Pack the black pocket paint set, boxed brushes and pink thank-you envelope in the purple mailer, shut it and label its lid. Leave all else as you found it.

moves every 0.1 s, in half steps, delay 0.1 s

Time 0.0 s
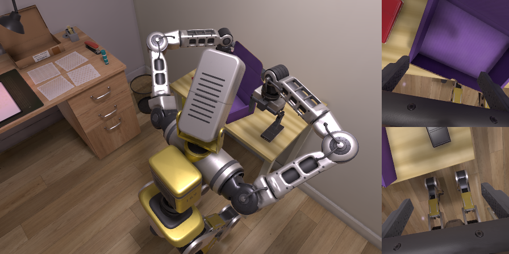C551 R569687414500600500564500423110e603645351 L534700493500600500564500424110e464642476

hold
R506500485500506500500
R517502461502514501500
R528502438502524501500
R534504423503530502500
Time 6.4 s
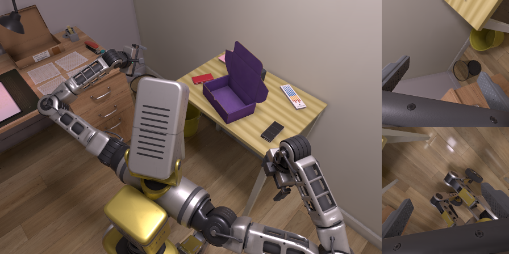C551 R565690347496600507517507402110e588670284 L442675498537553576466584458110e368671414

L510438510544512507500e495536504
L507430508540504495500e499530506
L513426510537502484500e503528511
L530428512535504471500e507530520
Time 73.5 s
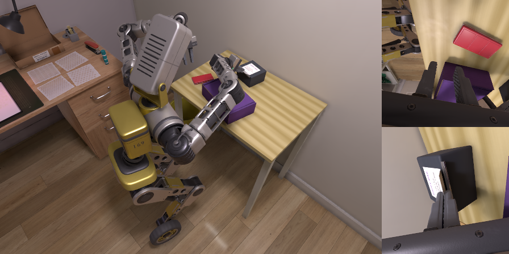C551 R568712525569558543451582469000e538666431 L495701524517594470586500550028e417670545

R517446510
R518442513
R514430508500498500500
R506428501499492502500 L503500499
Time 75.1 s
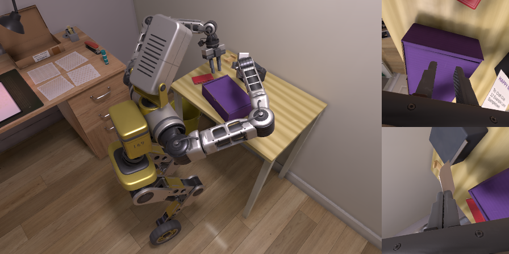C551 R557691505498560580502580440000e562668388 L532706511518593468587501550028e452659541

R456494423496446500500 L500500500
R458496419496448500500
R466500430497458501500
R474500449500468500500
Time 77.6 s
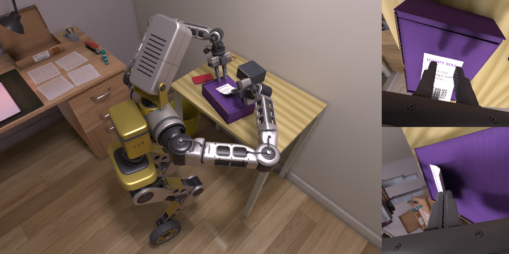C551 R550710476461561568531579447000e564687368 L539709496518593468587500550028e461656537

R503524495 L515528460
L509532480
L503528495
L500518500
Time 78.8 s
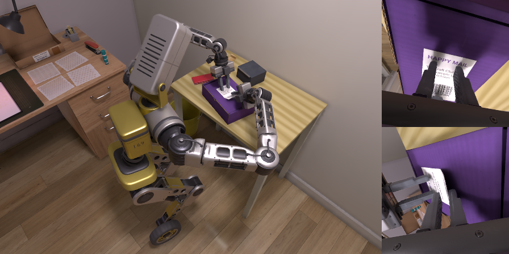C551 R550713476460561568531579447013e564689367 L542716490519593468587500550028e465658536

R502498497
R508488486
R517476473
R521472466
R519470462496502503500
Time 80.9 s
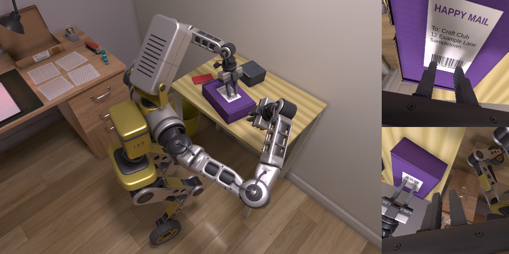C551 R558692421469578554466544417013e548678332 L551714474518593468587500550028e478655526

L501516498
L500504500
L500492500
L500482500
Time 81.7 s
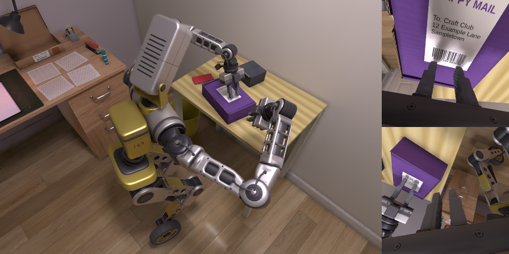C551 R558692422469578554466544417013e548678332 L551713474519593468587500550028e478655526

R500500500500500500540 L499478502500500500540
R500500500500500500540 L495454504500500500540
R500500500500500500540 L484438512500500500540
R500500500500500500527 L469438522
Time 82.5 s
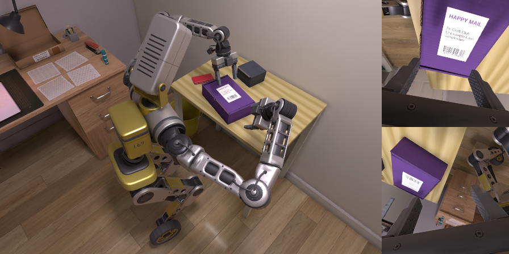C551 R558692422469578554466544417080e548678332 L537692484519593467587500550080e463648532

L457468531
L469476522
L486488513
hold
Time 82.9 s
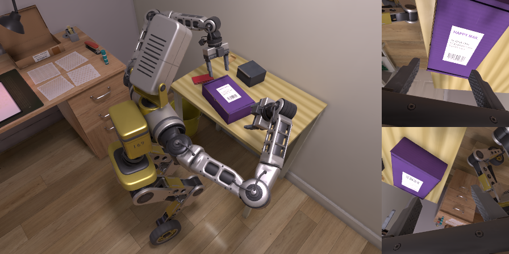C551 R558692422469578554466544417080e548678332 L531688488519593468587500550080e455648535

hold
hold
hold
L500500500
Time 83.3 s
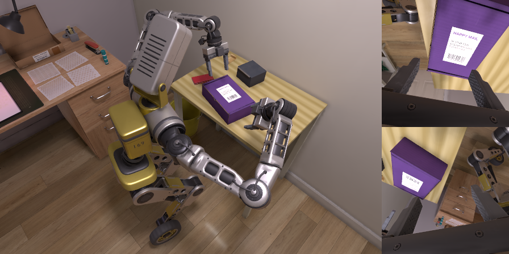C551 R558692422469578554466544417080e548678332 L531688488518593468587500550080e456648535

hold
hold
hold
hold
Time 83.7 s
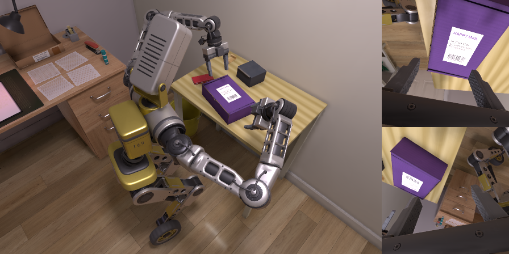C551 R558692422469578554466544417080e548678332 L531688488518593468587500550080e456648535

done
